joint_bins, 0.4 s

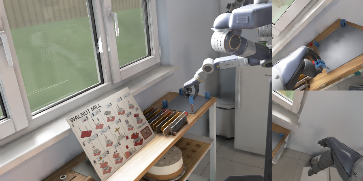R joints 74 84 -49 100 77 -96 19, 460 -374 422, 0 0 -100, 100 0 0, 96, tips 15 -12 123, 21 106 124, 4 106 125, -13 107 122, -28 104 102. L joints 76 -64 -60 118 -41 -42 -18, 378 100 103, 1 0 -100, -97 -24 -1, 21, tips 15 -29 124, 24 -65 125, 6 -65 125, -10 -43 56, -22 -42 51. Torso joints 616. Base. Camera -590 1290 706, 74 -59 -33, -65 -75 -10

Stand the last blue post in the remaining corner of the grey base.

128 128 128 128 128 128 128 255 128 128 128 128 128 128 128 128 128 128 128 128 128 128 128 126 129 135 124 136 136 126 17 128 128 128 128 128 128 128 128 128 128 128 128 128 128 128 128 128 128 128
